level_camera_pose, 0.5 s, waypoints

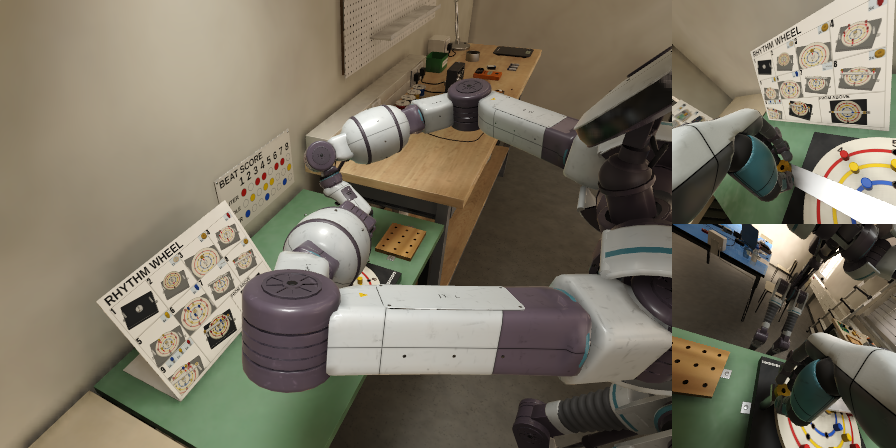R 31 786 1001, 0 100 1, 68 1 -73, 16, tips 20 41 152, 34 78 154, 9 77 153. L -104 787 738, 0 100 -1, 94 0 34, 16, tips 22 -41 152, 34 -76 154, 8 -79 154. Base. Camera 923, -2 60 80, 100 4 0
R508696500500600501568501427016t500500500i500500500m500500500 L474697434500600499594500534016t500500500i500500500m500500500 B500500500

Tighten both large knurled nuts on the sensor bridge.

R509697500501600501476501403001t504525491i498487496m500489496 L474697434499600500580500440001t502476491i498513495m500514494
